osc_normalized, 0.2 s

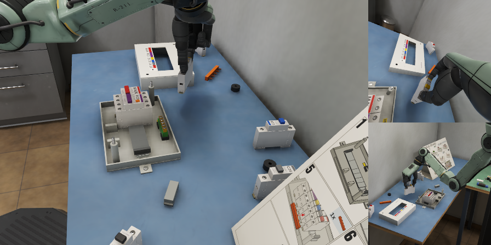R 406 -438 127, 1 0 -100, 98 22 1, 23, tips 19 26 149, 20 84 150, 8 53 81, -13 49 72. Base. Camera -196 -732 451, 71 35 -61, 46 -89 3

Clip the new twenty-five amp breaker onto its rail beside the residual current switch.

[-0.164, 0.032, 0.248, -0.006, -0.001, -0.253, 0.85, 0.000, 0.000, 0.000, 0.000, 0.000, 0.000, 0.000, 0.000, -0.016, 0.000, 0.002, -0.012, 0.000, 0.000, 0.000]
